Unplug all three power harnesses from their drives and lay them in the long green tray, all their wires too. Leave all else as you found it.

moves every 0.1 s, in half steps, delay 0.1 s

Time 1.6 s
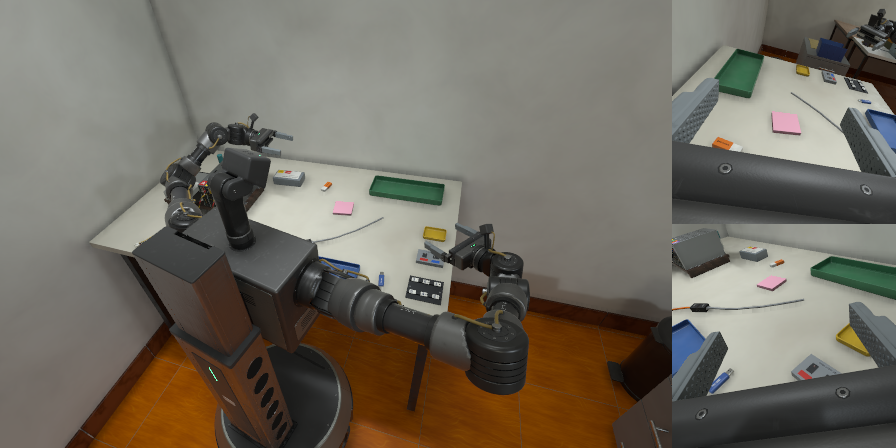C541 R564680443449519584585493553110e558647331 L439667566595512470470498405110e334683538

hold
E509502
E533507
E567513
E600520
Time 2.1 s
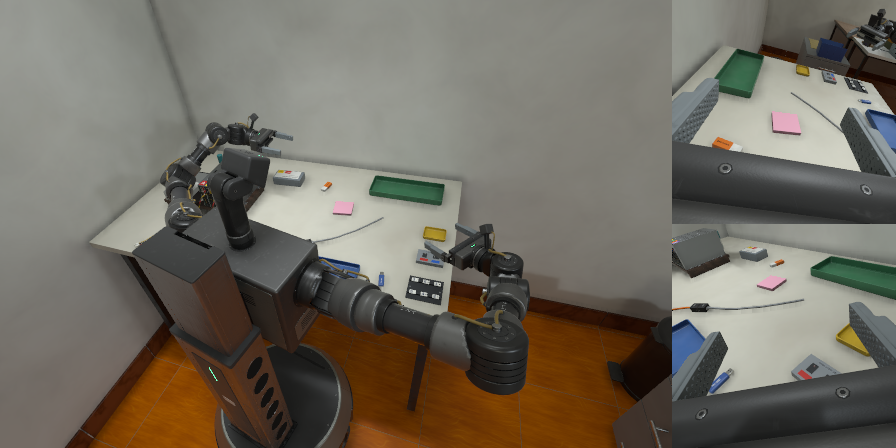C541 R564680443449519584585494553110e558647331 L439667566595512470470498405110e334683538

E624525
E632526
E625525
E601520
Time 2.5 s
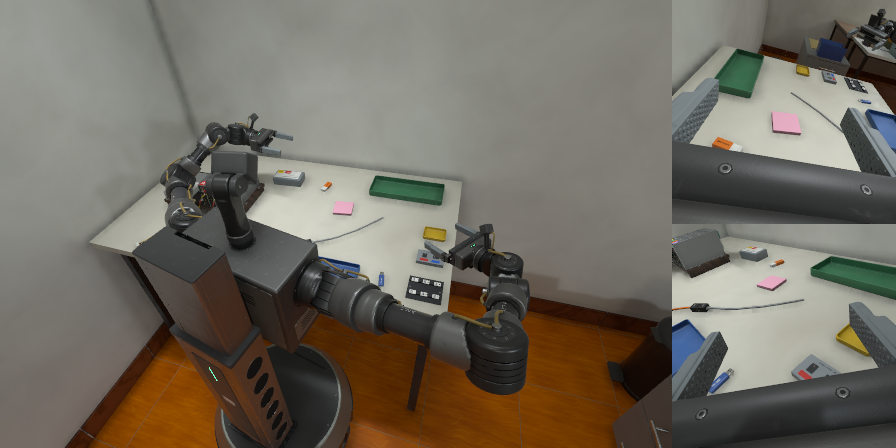C541 R564680443449519584585494553110e558647331 L439667566595512470470498405110e334683538

E565513
hold
hold
hold
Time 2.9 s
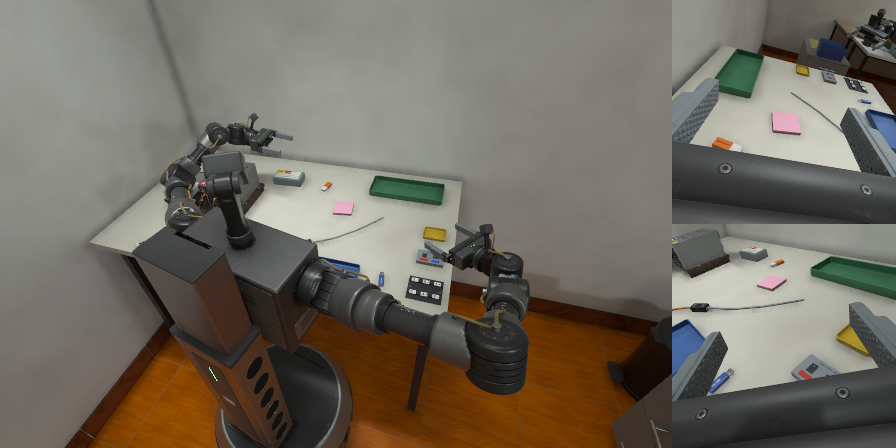C541 R564680443449519584585494553110e558647331 L439667566595512470470498405110e334683538

hold
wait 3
R500494500 L500494500
R500484500e500486500 L500484500e500486500
R500472500e500470500 L500472500e500472500
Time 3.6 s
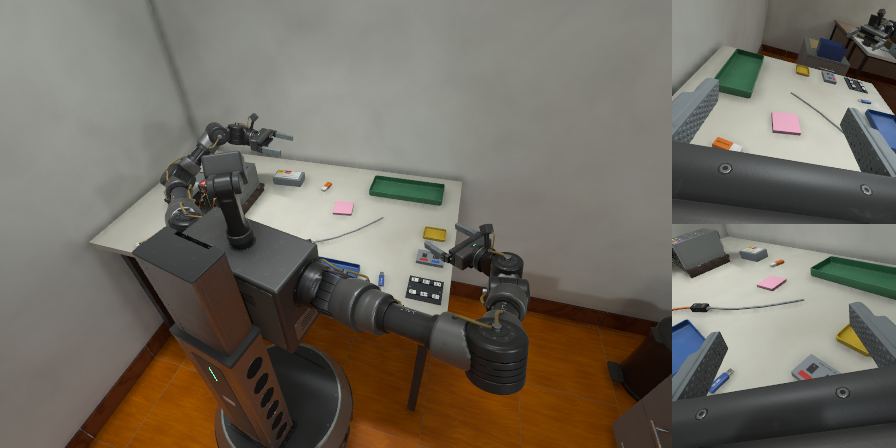C541 R564679443449519584585494553110e558646331 L439666566595512470470498405110e334682538

R500460500e500458500 L500460500e500460500
R498450500e498456500 L500450500e500454500
R500452500e498460498 L500452500e502456500
R500454500e498458498 L498454500e500456500
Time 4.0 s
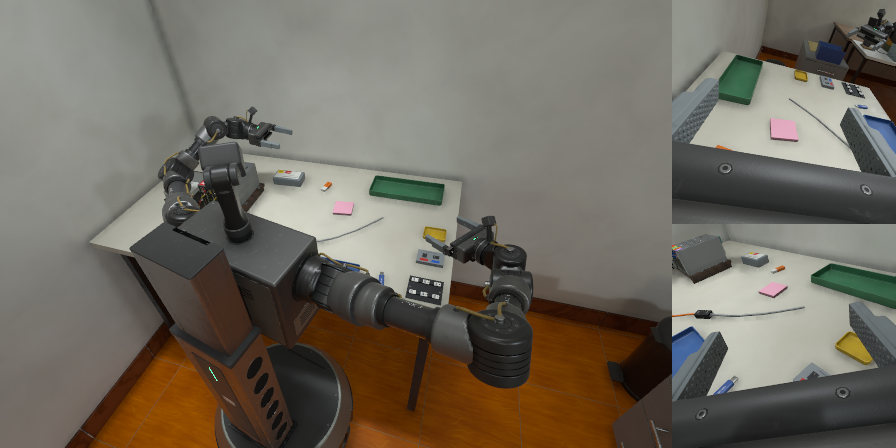C541 R564671443449519584585493553110e558637331 L439658566595511470470498405110e334673538

R500456500e500456500 L500456500e500456500
R500458500e500456500 L500458500e500458500
R500458500e500458500 L500458500e500458500
R500456500e500458500 L500456500e500458500
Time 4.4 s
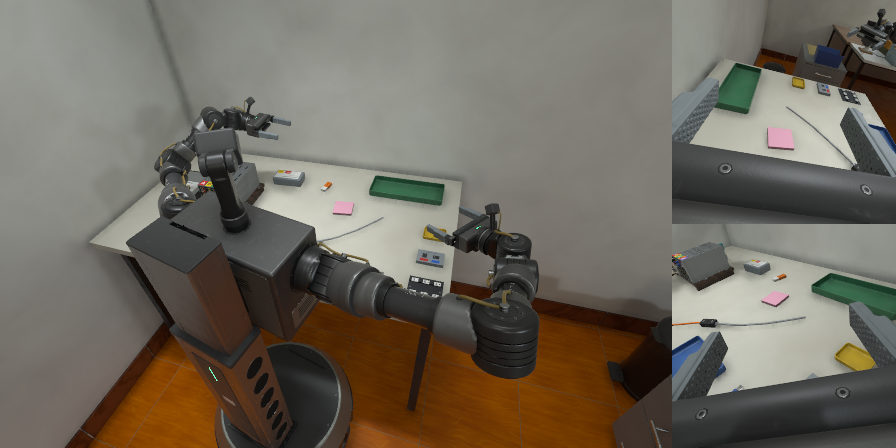C541 R564662443449519584585494553110e558629331 L439649566595512470470498405110e334664538

R500458500e500458500 L500458500e500458500
R500458500e500458500 L500458500e500458500
R500460500e500460500 L500460500e500460500
R500460500e500460500 L500460500e500460500
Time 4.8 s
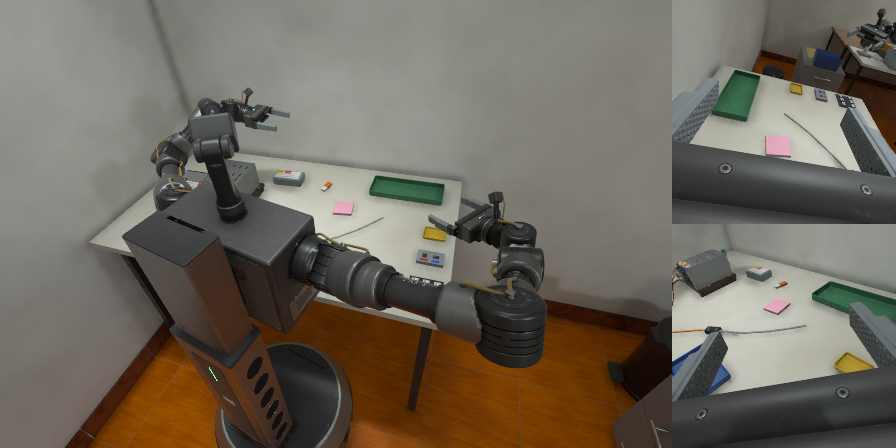C541 R564653443449519584585494553110e558620331 L439640566595512470470498405110e334656538

R500460500e500460500 L500460500e500460500
R498460500e500460500 L500460500e500460500
R498462500e500460500 L498462500e500462500
R500460500e500460500 L498460500e500460500
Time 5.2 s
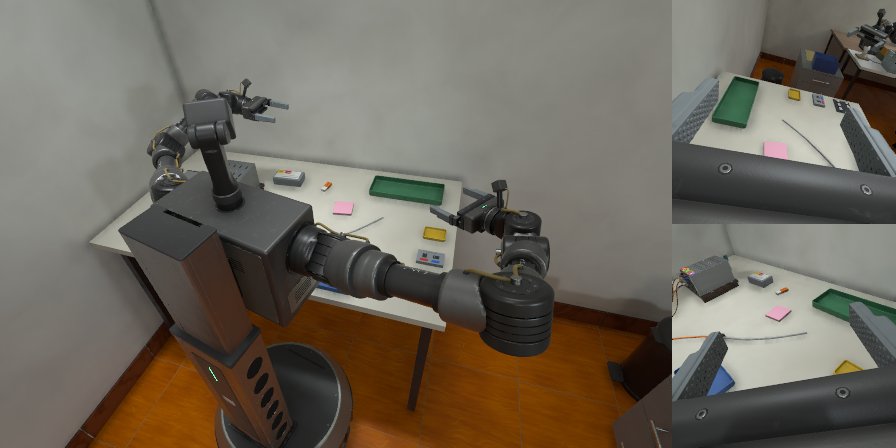C541 R564645443449519584585494553110e558612331 L439632566595512470470498405110e335648538

R500460500e500460500 L500460500e500458500
R500466500e502460500 L500466500e498462500
R500478498e504468503 L500478500e496472497
hold
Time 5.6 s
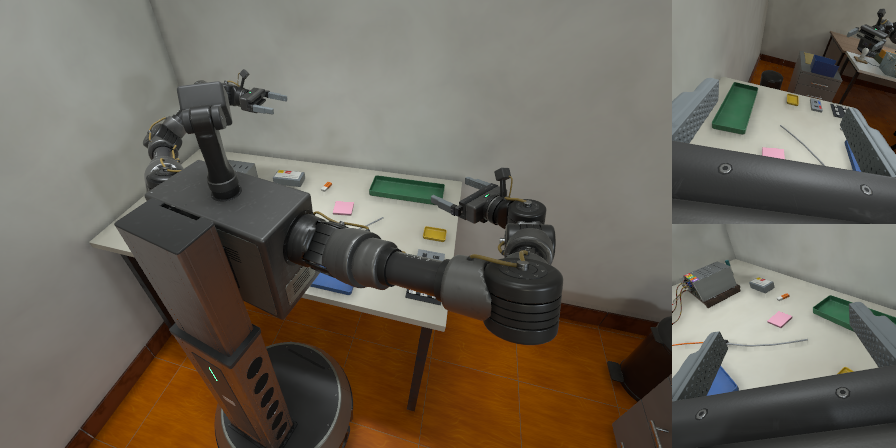C541 R564638443449519584585494553110e558604331 L439625566595512470470498405110e334640538

hold
hold
hold
hold
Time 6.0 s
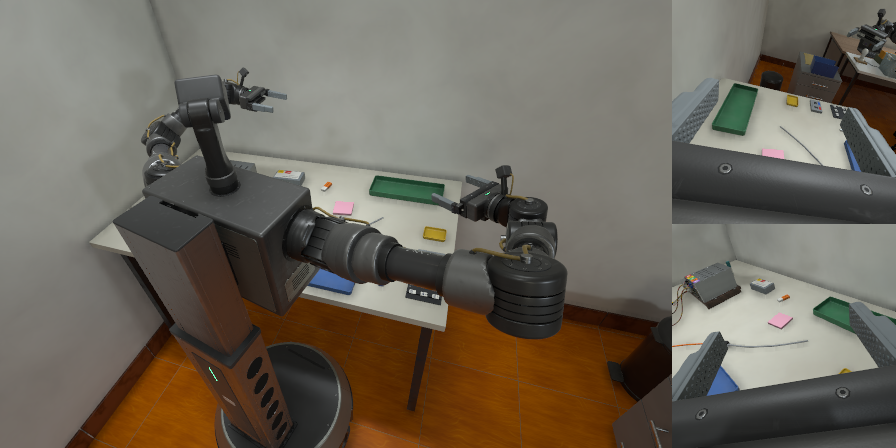C541 R564637443449519584585494553110e558604331 L439624566595512470470498405110e334640538

L498512500499494504494
L498528502498486508483
L495544505500476512500
L493552507499470516482
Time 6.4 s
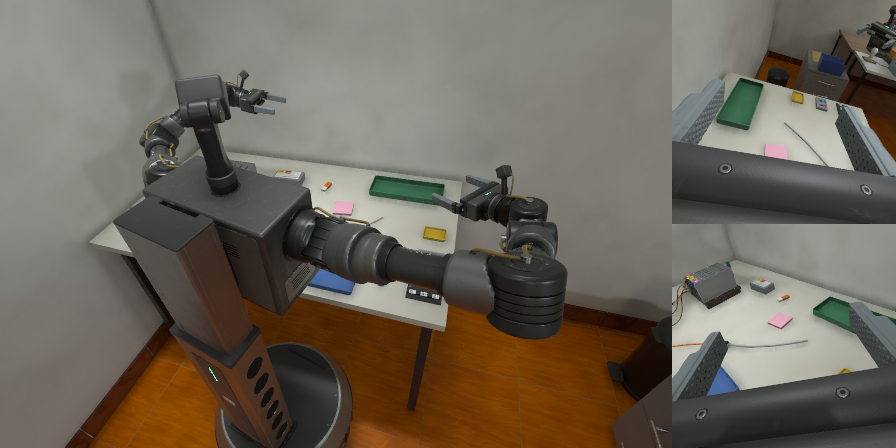C541 R564637443449519584585494553110e558604331 L439628566596515476476497403094e332641537

L493560507498468518500
L493562507496468518489
L493562507496468518500
L490562508498468518489
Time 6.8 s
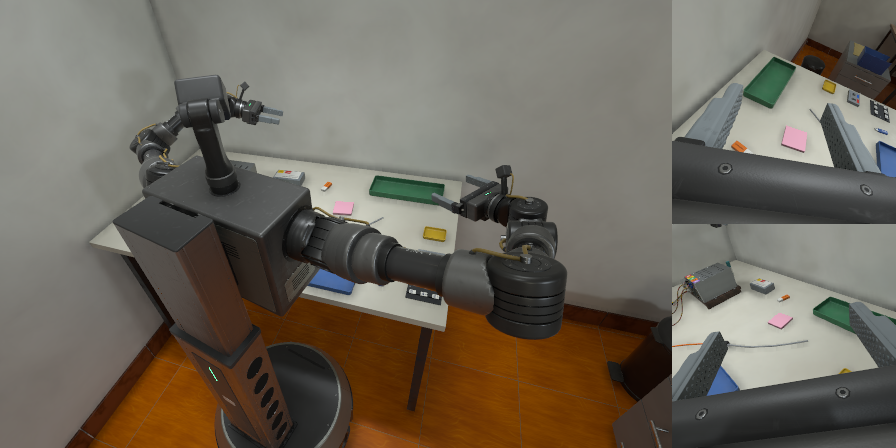C541 R564637443449519584585494553110e558604331 L437642568596528500502493400071e323645531

L488562508498468518500
L489564506498468520488
L489564506498466520500
L491562506498466518489
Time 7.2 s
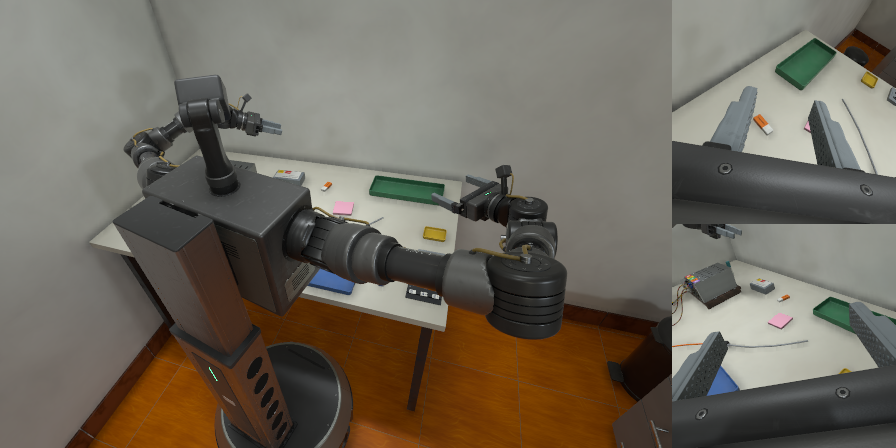C541 R564637443449519584585493553110e558604331 L435653569590539518523493403048e320645529

L489562506498468518500
L487562505496468518490
L487560505496468518500
L489556504498470518496
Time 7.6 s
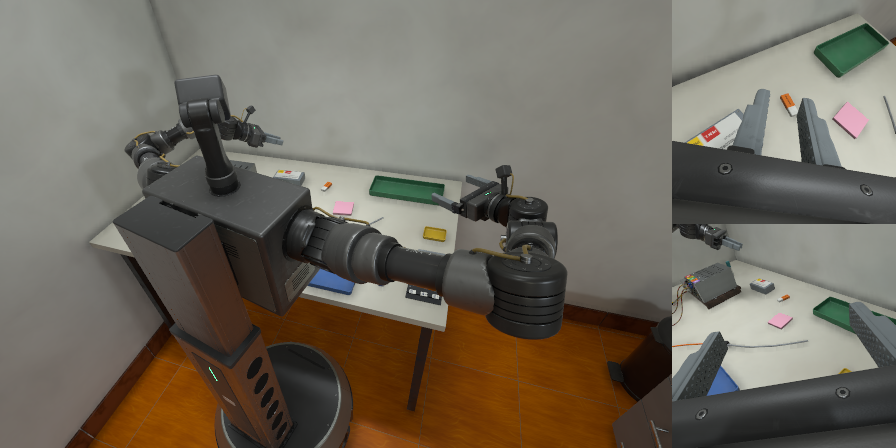C541 R564637443449519584585494553110e558604331 L433666570578550537545496411026e321647529

L491546502499476516500
L493532503500482510500
L496516501499490506500
hold
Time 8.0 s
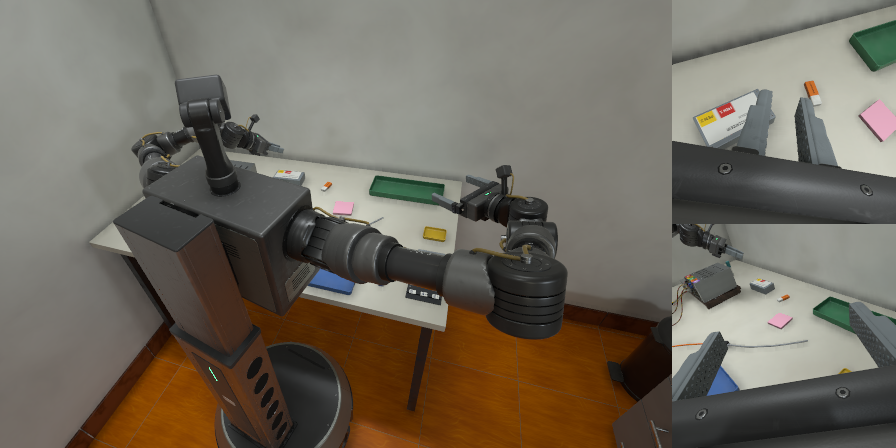C541 R564637443449519584585494553110e558604331 L431674571567557548559500419022e325649531

hold
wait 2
L500500500 B500500503
B499500510
B499500518
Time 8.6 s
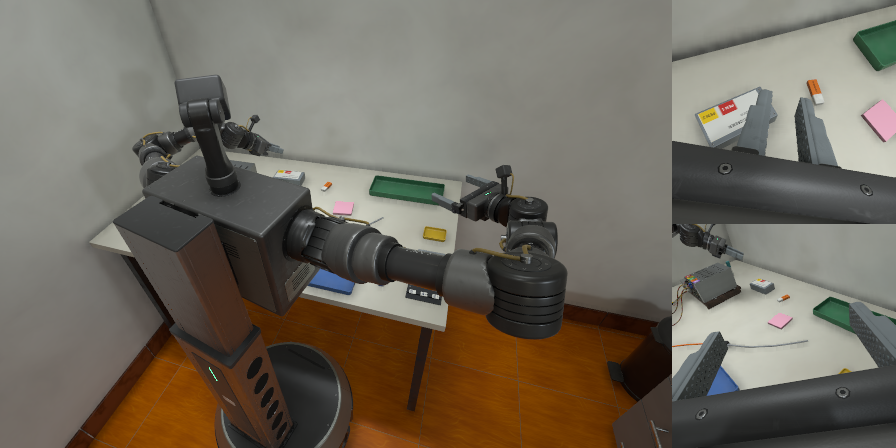C541 R564637444449519584584494553110e559604333 L430675571566558549560500420022e324649531

B499500525
R497500503 L498500500 B499500532
B498500539
L498500499 B497500544
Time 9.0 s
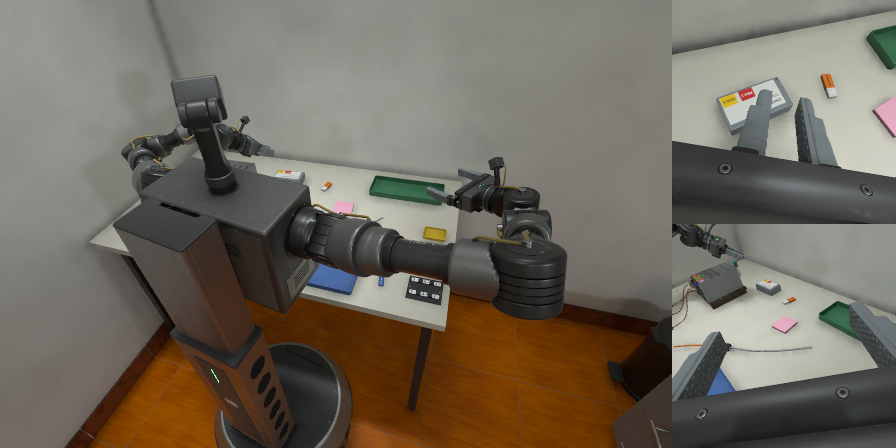C541 R561637452443519580581493559110e563604341 L419675571562558553565500424022e317649524

B497500550
R498498499 L496500499 B497500556
B497500562
B497500567
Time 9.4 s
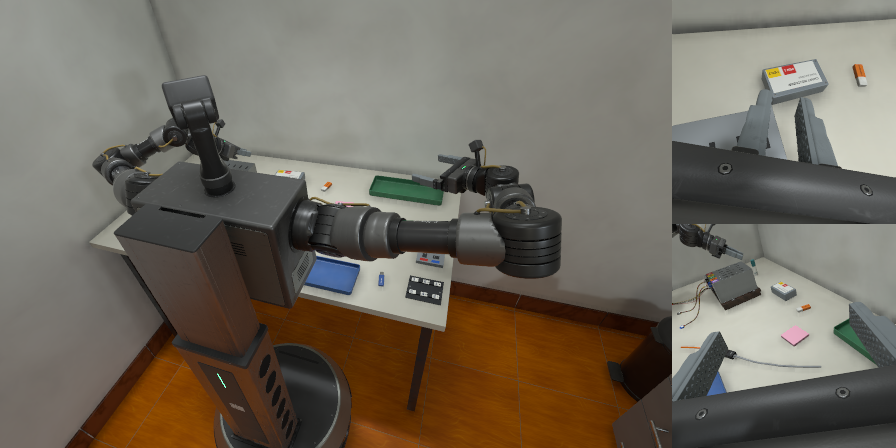C541 R550637474431519569570494571110e572604367 L391675566553558563577500436022e295649500

R499500502 B496500571
B496500576
L498498499 B496500579
B496500582
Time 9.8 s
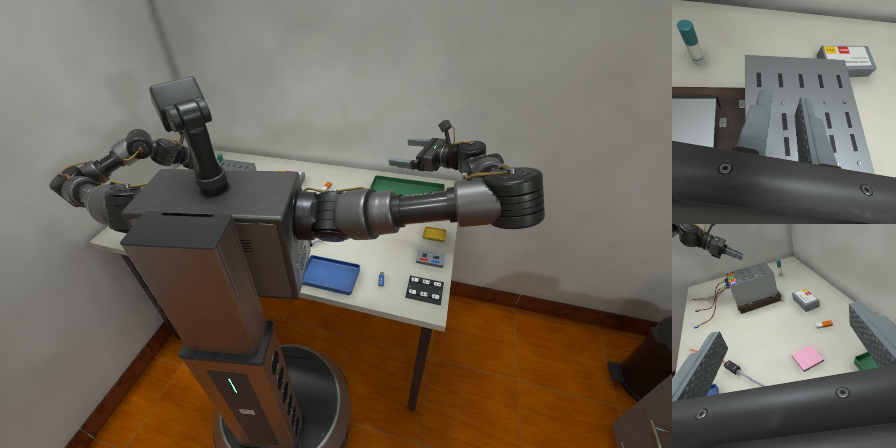C541 R532637498418519553553494585110e576604400 L356675555538558572588500453022e276648469

B495500584
L499500499 B495500585
B495500587
R499498498 B496500588
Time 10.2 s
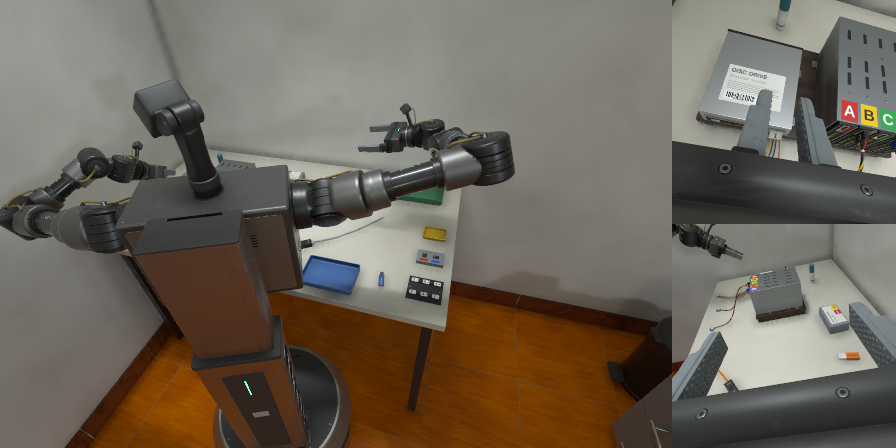C541 R509637518408519534534494594110e574604427 L325675536522558579596500473022e266648439

B496500588
B495500586
B495500586
B495500584
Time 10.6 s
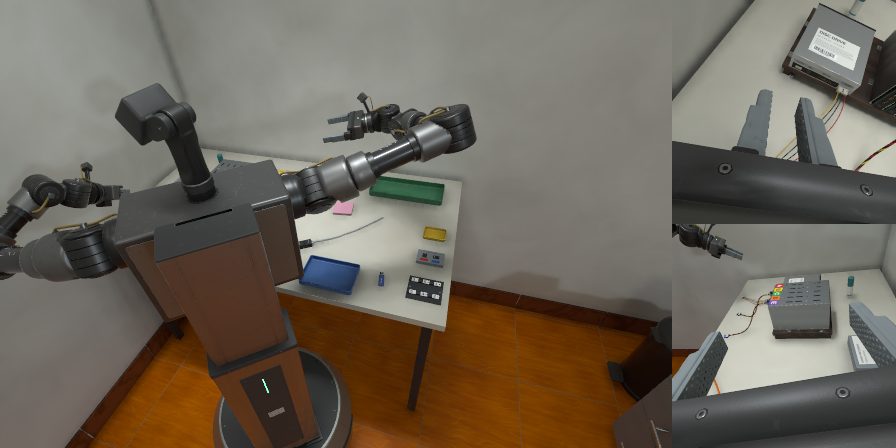C541 R472637536402520507506494600110e558604471 L291675501499558582600500502022e263648387

B496500581
B496500577
B496500574
B496500571
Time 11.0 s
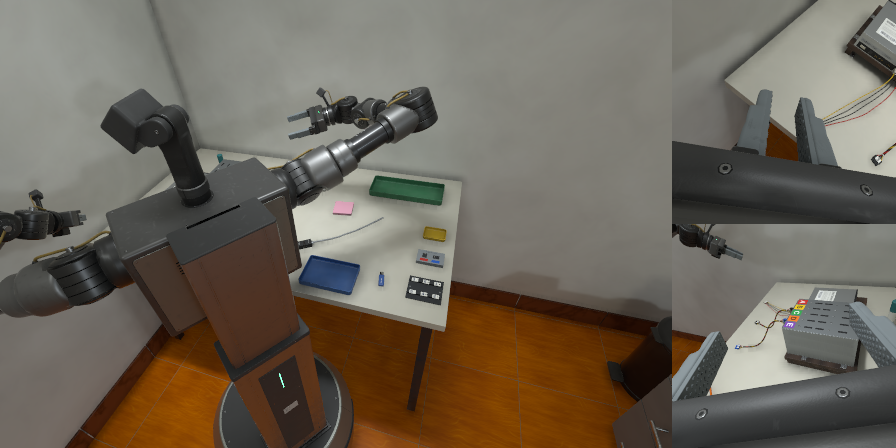C541 R444637542403519487485494599110e544604492 L274675471482558580598500522022e268648358

L502498500 B496500564
R502500500 B497500559
B497500554
R502500502 L500500502 B497500547
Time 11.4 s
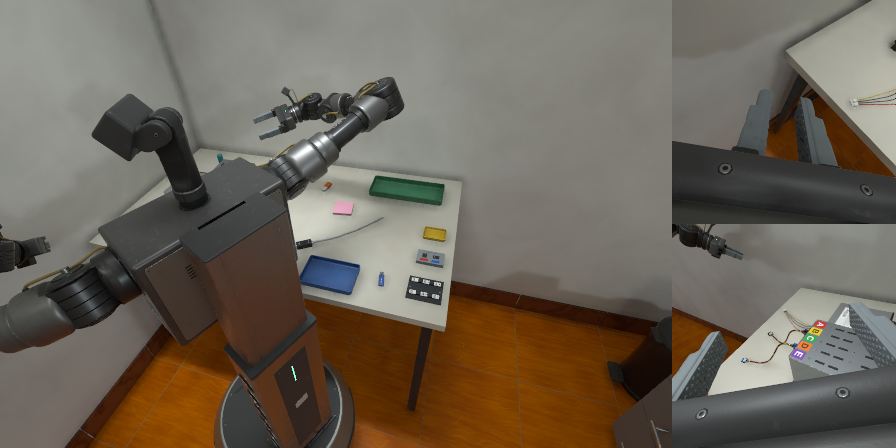C541 R416637542407519468466494594110e524604513 L263675439467558575591500541022e279648328

L500500502 B497500541
B498500534
R502500500 B499500528
L500500502 B499500520
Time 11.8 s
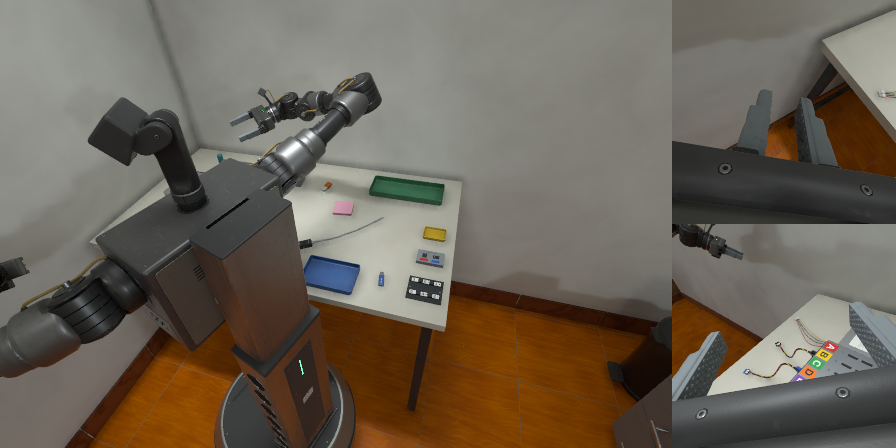C541 R397637539412519456454493589110e507604526 L260675417457557570585500553022e291648307

B499500513
R504500501 L501500504 B499500506
B493500502
B480500499
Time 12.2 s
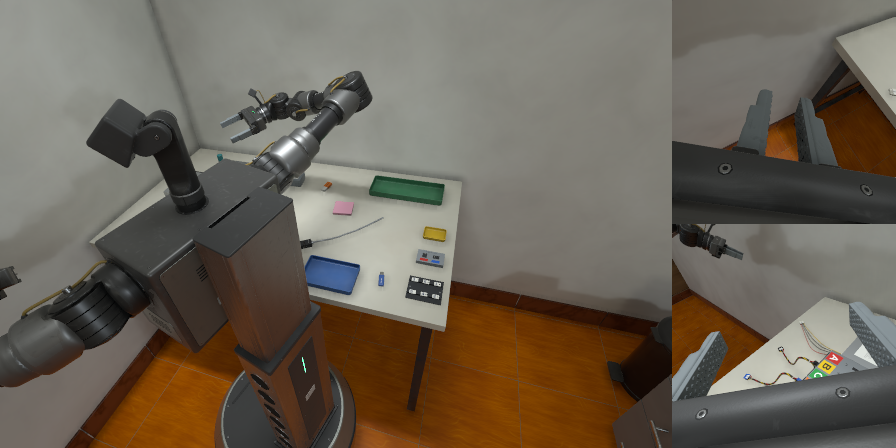C541 R393637538414519453451493587110e505604527 L259675411455558568583500555022e294649304

B465500500
L509492493 B453500501
B445500501
B443500500
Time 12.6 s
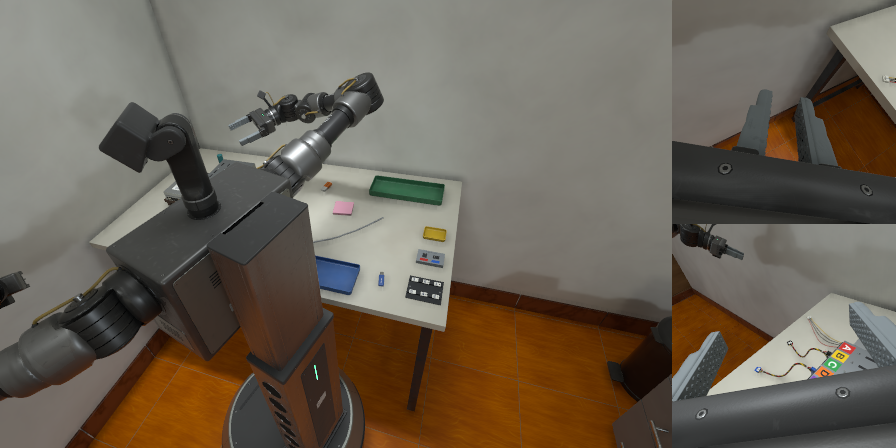C541 R404638532414520453451494587110e516604520 L270675405455558568583500555022e304649298

B447500500
B457500500
B471500500
B487500500
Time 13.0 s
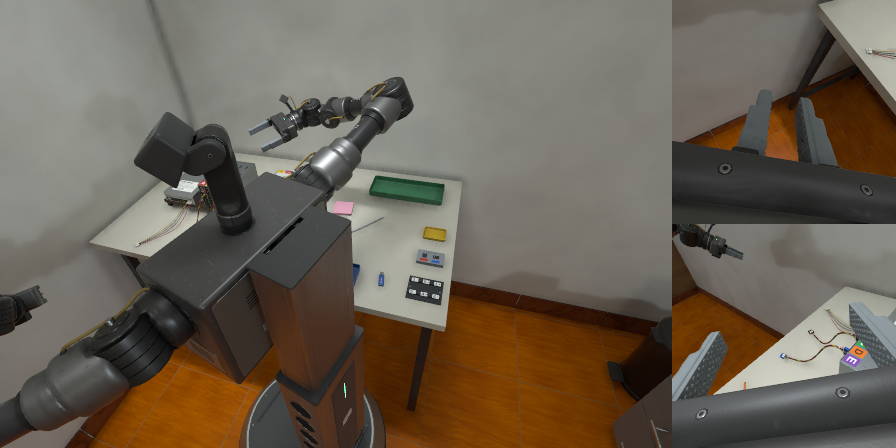C541 R424637519414519453452493587110e534604508 L289674393455557568583500555022e322649286

B497500495
B501500484
B501500472
R508498499 L504496501 B500500462
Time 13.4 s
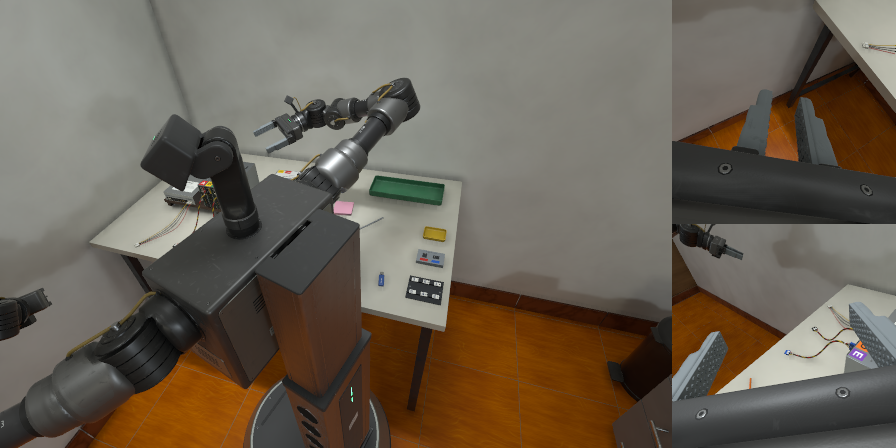C541 R428637519413520455453494588110e542604504 L291675396457558569585500553022e322649289

B500500453
L502500502 B500500445
B500500437
L500502504 B500500431
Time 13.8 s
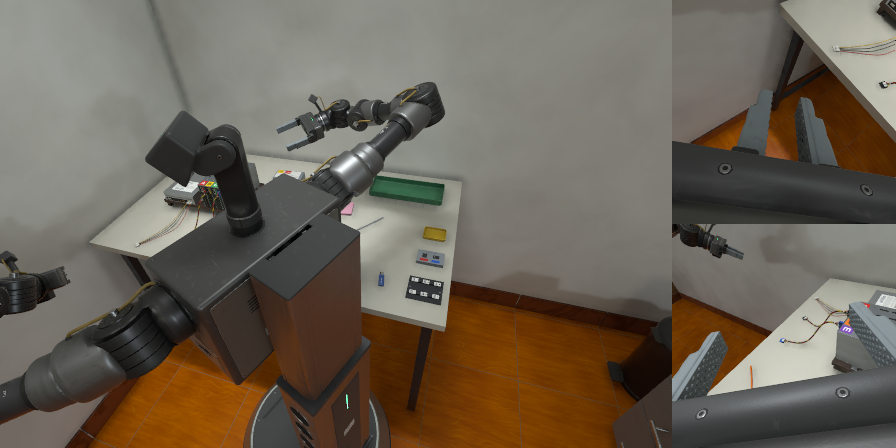C541 R450637521407519468467494594110e561604489 L297675419467558575591500541022e310649311

R504500500 L502498502 B501500426
B500500423
B500500419
B500500417
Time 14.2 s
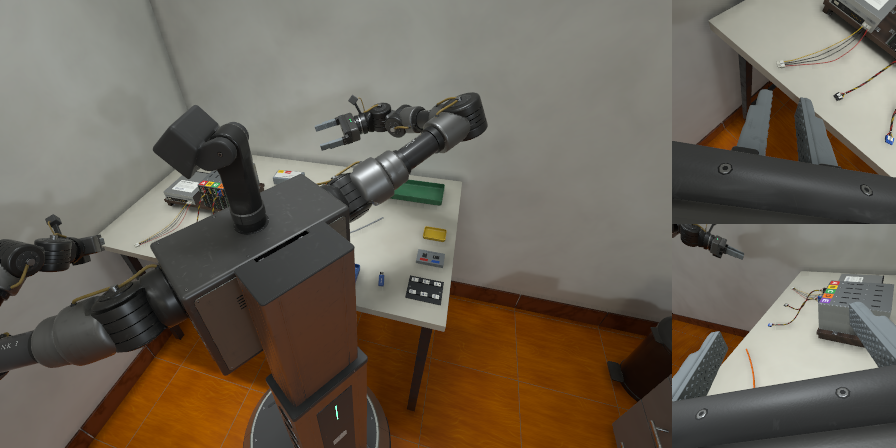C541 R483637519402519489488494599110e584604462 L311675453484558580598500519022e300649346

B500500418
L500500500500502500500 B500500419
B500500422
B500500425
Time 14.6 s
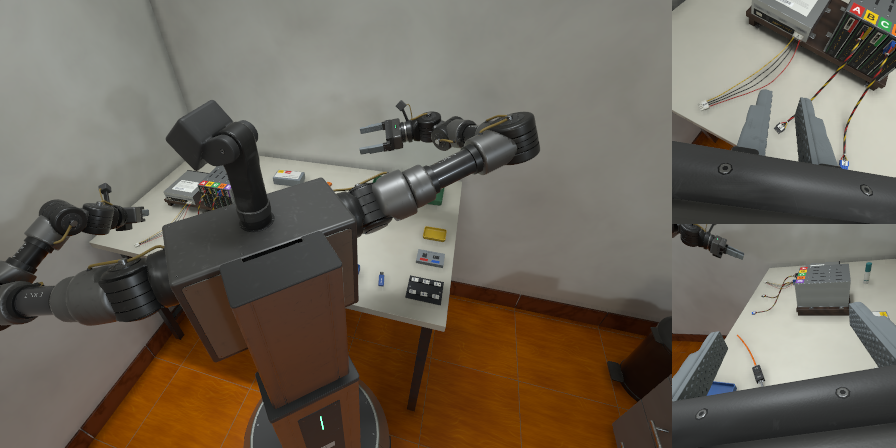C541 R517637509403519513512494599110e601604430 L334675486504558582600500495022e298649384

B500500431
B501500438
L499500498 B501500447
B500500455
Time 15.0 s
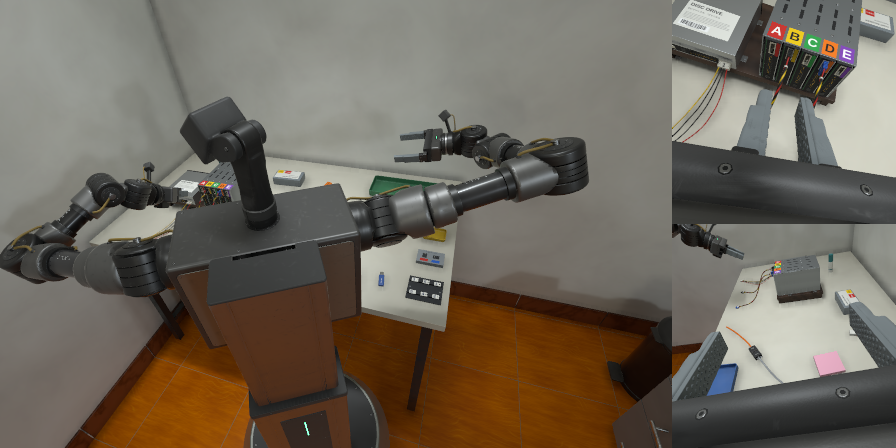C541 R542637494407519532531494595110e609604402 L358675508520558579597500475022e302649413

B500500465
R497498500 L497498497 B500500475
B500500485
R496500504 L496500498500498500500
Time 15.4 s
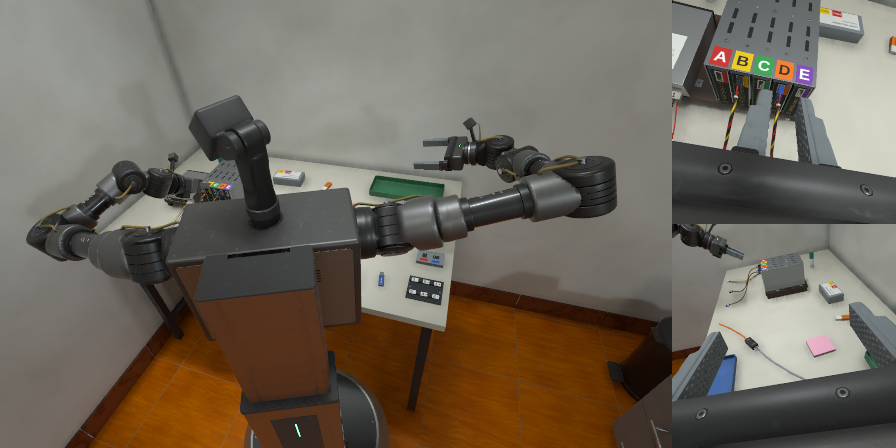C541 R552637486410519540539493592110e610604391 L370675516527558577594500467022e305649424

hold
hold
hold
hold
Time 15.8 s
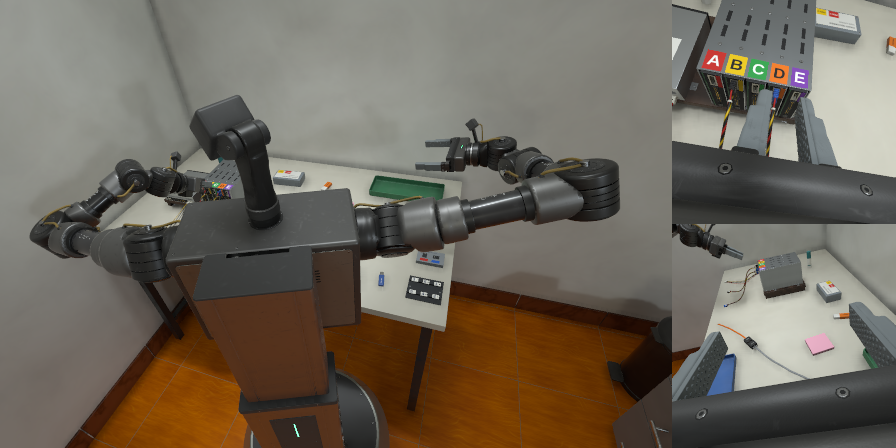C541 R553637486411519541540494591110e611604390 L371675517527558577594500467022e305649425

L501522510
L504546521500498500500
L507570530
L505576534500496500500
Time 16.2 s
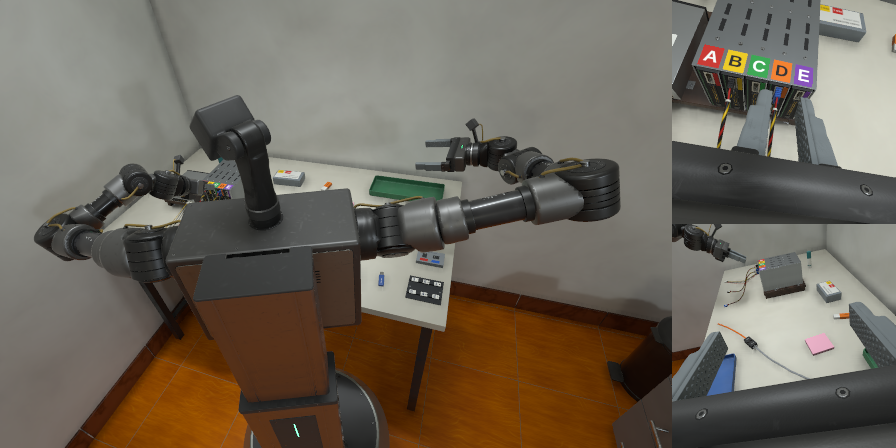C541 R553637486411519541540494591110e611604390 L372682520527558577595500467022e307654426

L505568531
L505550526
L507534521
L505524520
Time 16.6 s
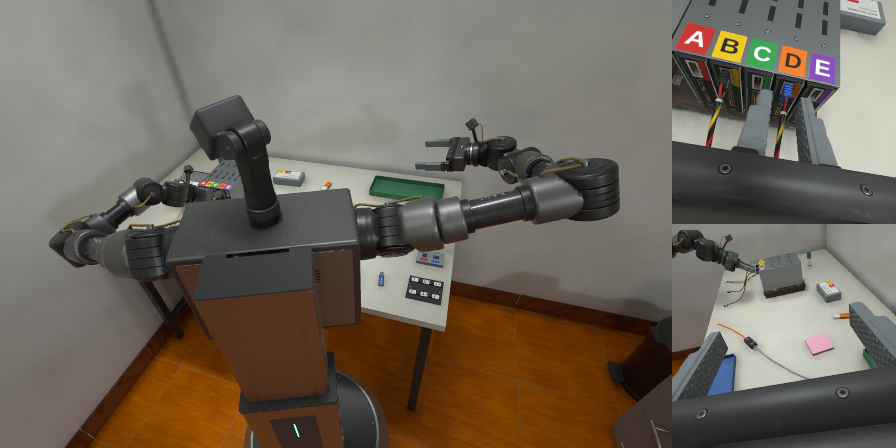C541 R553637486411519541540494591110e611604390 L373694526526558577595500469022e310661428

L505512514
L503504506
hold
L501500499501500499478
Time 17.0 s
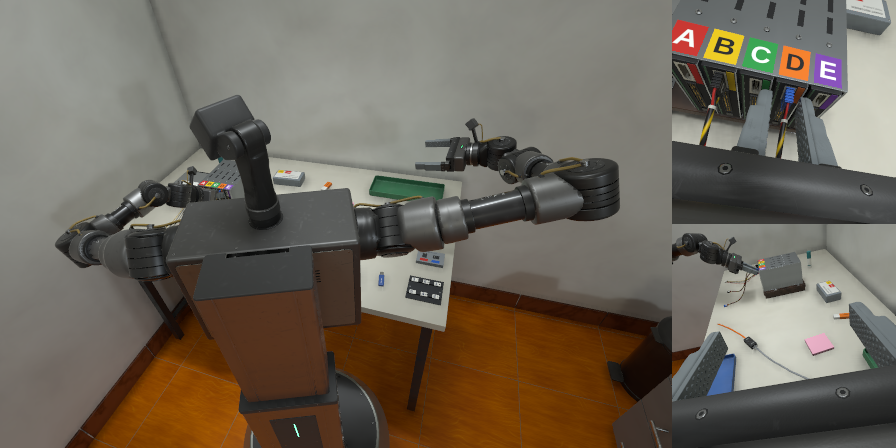C541 R553637486411519541540494591110e611604390 L373695528526558578595500469022e311662429

hold
L500500500
hold
L497500500
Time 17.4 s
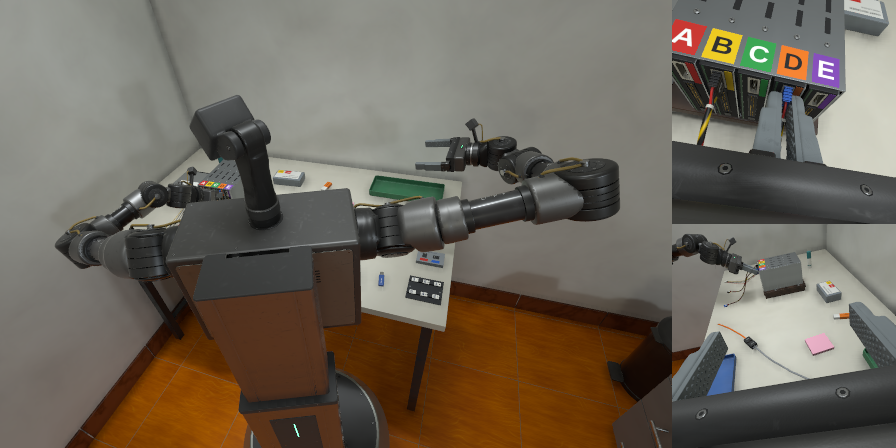C541 R553637486411519541540494591110e611604390 L374695528526557578595500468006e311663429

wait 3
L493500487
L488500473
L485500459
L481496449
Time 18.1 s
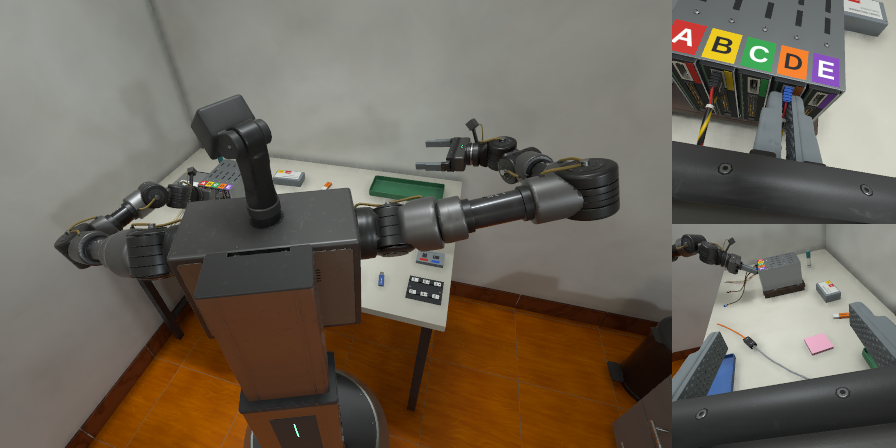C541 R553638487411519541540494591110e611604390 L374696527526556578595499468006e310662426

L482482447
L490458470
L497434491500500500500
R504504504 L503412500
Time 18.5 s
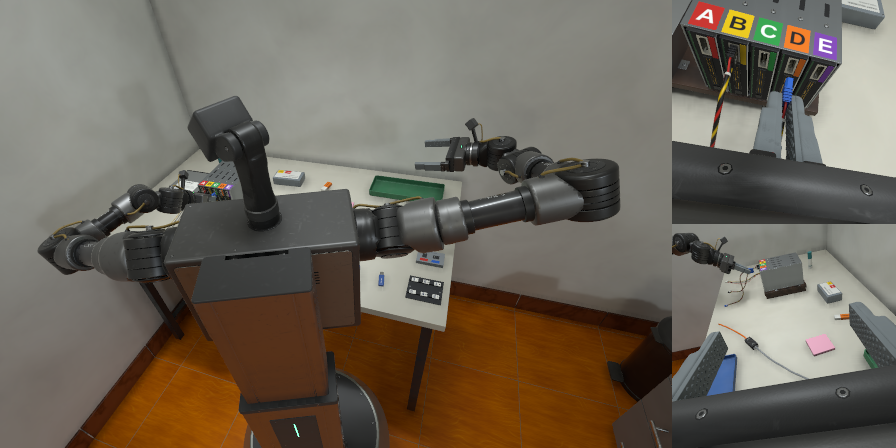C541 R552637486411519541540493591110e611604390 L370690518526557578595500469006e306657422

L500396497501500501500
L494388494
L482388501501500499500
L472392508501500499500
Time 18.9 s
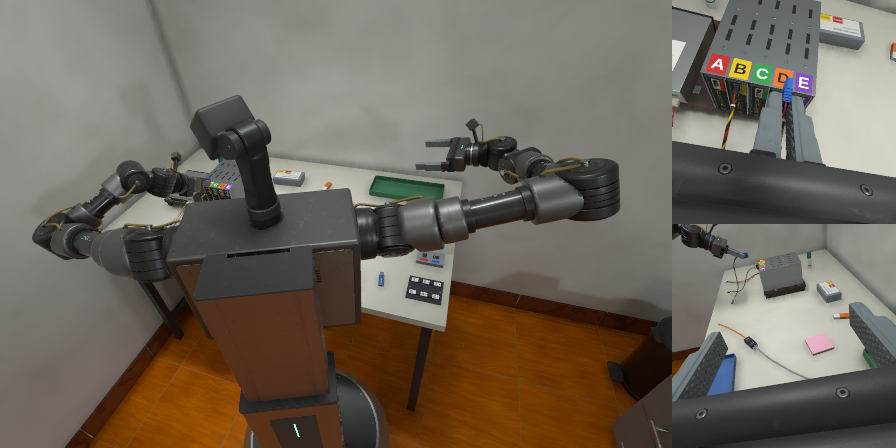C541 R553637486411519541540493591110e611604390 L370669518526556579595501469006e306646427

L457400516
L445406523503502500500
L432418530
L422428534
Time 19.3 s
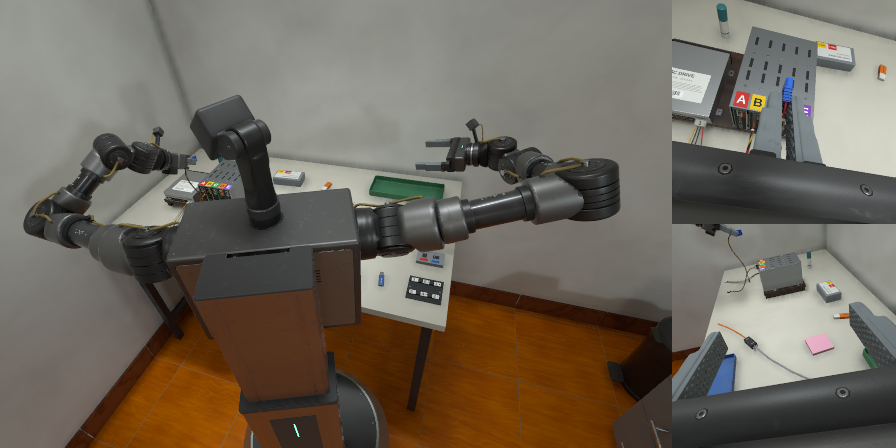C541 R553637486411519541540494591110e611604390 L362651521526555579595500468006e305639427

R499500501 L415436536501502499500
L413438537
L415440538503502500500
R500500500 L416440540e510456516
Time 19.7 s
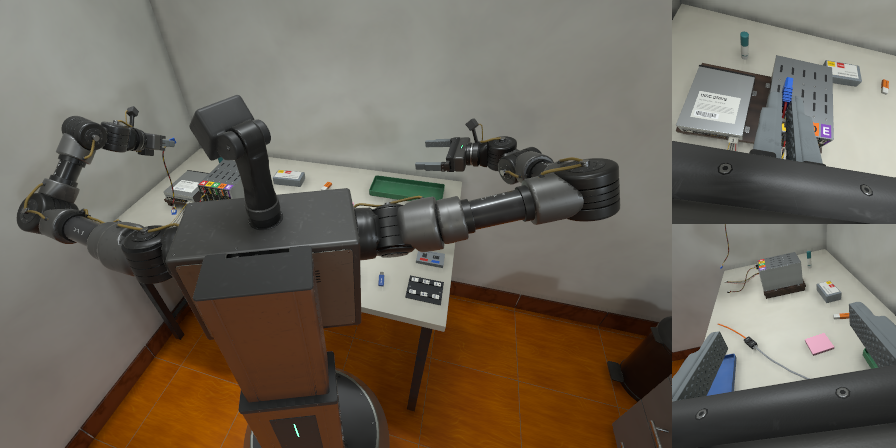C541 R553637486411519541540494591110e611604390 L345638528528554579594500466006e305633427

L419444537501502501500e511442517
L422446534e511434511
L439456526e513442513
L454468519e513460510
